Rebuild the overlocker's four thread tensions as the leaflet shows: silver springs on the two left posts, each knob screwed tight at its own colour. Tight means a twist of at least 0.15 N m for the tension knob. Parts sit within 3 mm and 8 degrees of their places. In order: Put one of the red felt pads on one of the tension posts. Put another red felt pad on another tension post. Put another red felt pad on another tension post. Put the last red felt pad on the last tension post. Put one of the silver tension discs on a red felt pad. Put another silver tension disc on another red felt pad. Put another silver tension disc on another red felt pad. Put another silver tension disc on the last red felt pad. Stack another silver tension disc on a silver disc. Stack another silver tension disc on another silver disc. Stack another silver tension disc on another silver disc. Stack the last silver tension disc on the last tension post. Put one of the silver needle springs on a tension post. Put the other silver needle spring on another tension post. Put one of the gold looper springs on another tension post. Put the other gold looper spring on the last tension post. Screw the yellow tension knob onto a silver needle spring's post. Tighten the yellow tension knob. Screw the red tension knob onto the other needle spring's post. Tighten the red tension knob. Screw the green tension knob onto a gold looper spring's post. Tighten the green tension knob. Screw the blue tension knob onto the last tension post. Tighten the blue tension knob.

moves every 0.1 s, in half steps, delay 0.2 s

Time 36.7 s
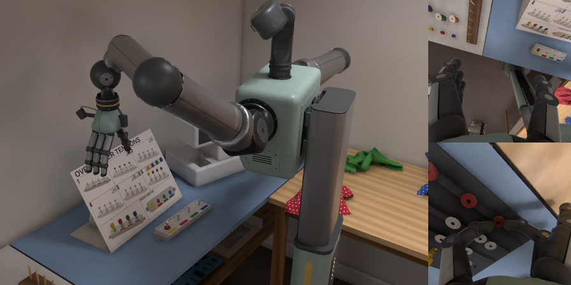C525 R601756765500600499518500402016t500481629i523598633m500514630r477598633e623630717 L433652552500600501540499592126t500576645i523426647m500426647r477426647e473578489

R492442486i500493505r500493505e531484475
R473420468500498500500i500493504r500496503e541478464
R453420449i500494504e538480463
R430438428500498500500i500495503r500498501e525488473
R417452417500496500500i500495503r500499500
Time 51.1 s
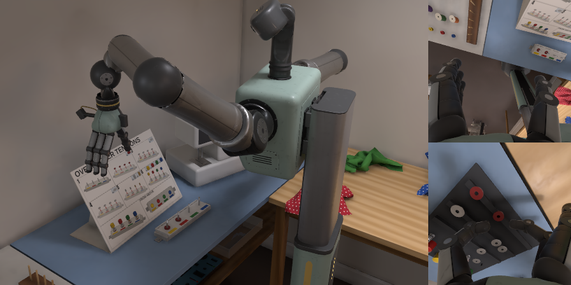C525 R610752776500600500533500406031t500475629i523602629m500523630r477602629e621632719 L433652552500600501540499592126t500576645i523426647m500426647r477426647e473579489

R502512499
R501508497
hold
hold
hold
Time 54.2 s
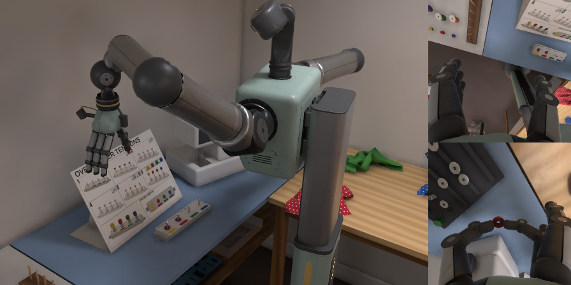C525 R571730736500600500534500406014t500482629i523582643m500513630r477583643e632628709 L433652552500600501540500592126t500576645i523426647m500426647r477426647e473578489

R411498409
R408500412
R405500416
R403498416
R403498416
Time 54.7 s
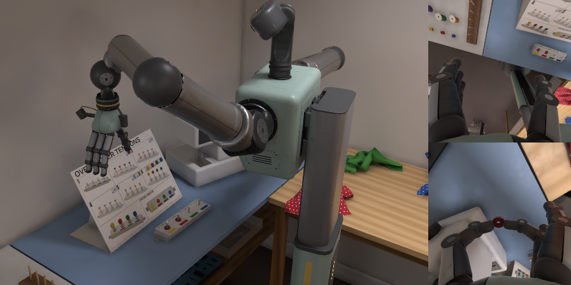C525 R549729714500600500534500406014t500482629i523582643m500513630r477583643e618629720 L433652552500600501540500592126t500576645i523426647m500426647r477426647e473579489

R403498416
R408498412e339512537
R413498405498500501500e331506519
R416498402e323492501
R423498397e316476480
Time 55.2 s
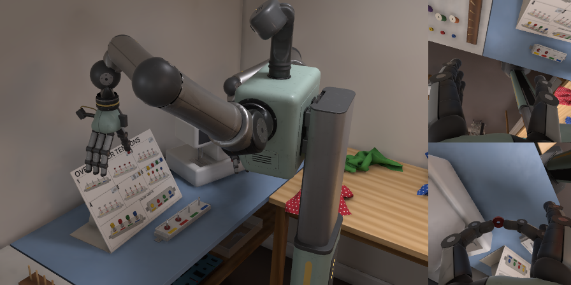C525 R523729691500600500534500406014t500482629i523582643m500513630r477583643e579634735 L433652552500600501540500592126t500576645i523426647m500426647r477426647e473578489

R425498398e321464458 Le499498503
R427500397e331476440
R427506397e354498430
R427516397e373514423
R432524403
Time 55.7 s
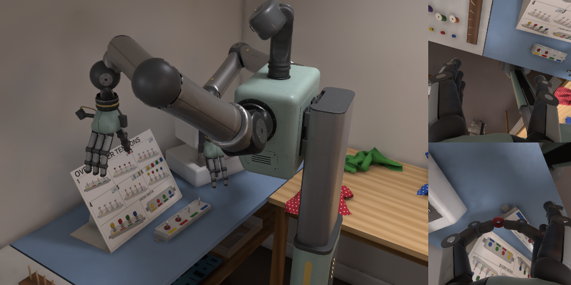C525 R501729663500600500534500406014t500482629i523582643m500513630r477583643e530629727 L433653551500600501540500592126t500576645i523426647m500426647r477426647e473579489

R440530411
R450534428
R463536447
R478532466
R492526488
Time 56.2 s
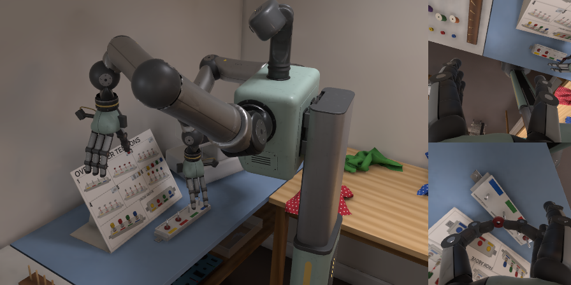C525 R484738640501600500534500406014t500482629i523582643m500513630r477583643e503635705 L433653551500600501540499592126t500576645i523426647m500426647r477426647e473579489

R500518500
R503508501
hold
hold
hold
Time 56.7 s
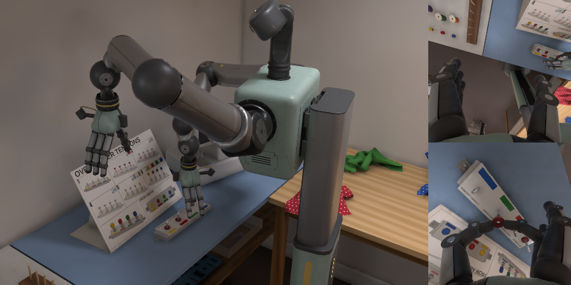C525 R482743637500600500534500406014t500482629i523582643m500513630r477583643e499640700 L433653551500600501540499592126t500576645i523426647m500426647r477426647e473579489

hold
hold
R502498505
hold
R503500503
hold
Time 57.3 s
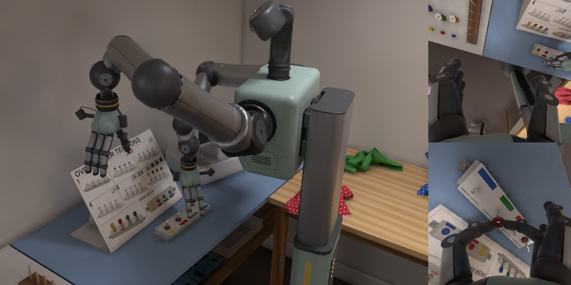C525 R482743637500600500534500406014t500482629i523582643m500513630r477583643e500640701 L433653551500600501540499592126t500576645i523426647m500426647r477426647e473579489

hold
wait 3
R502500499
R504502498
R504504498
R503506501
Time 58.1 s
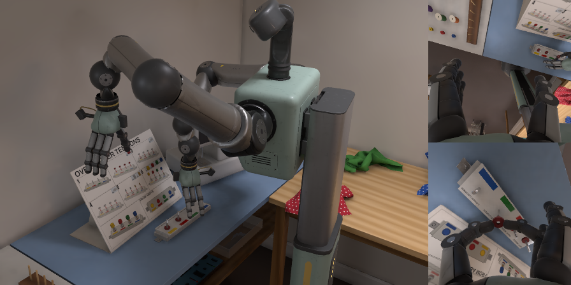C525 R482743637500600500534500406014t500482629i523582643m500513630r477583643e500641701 L433653551500600501540499592126t500576645i523426647m500426647r477426647e473579489

R501504502
R503504501
R503504501
R503504501
R501506502
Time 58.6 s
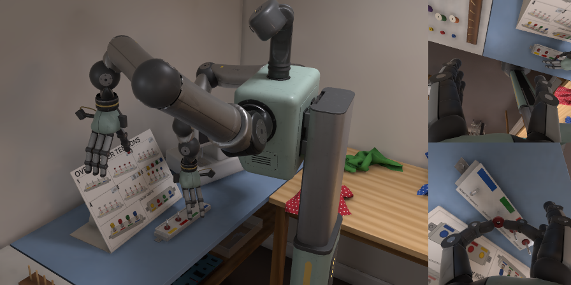C525 R482745637500600500534500406014t500482629i523582643m500513630r477583643e500642700 L433653551500600501540499592126t500576645i523426647m500426647r477426647e473579489

R503508501
R503508501
R503510501
R502510499
R502510499
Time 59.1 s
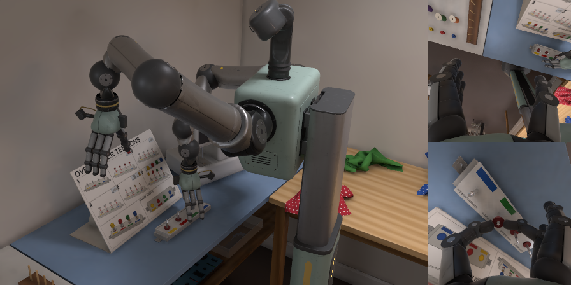C525 R482747637500600500534500406014t500482629i523582643m500513630r477583643e500643700 L433653551500600501540499592126t500576645i523426647m500426647r477426647e473579489

R503508501
R503496501
hold
hold
hold
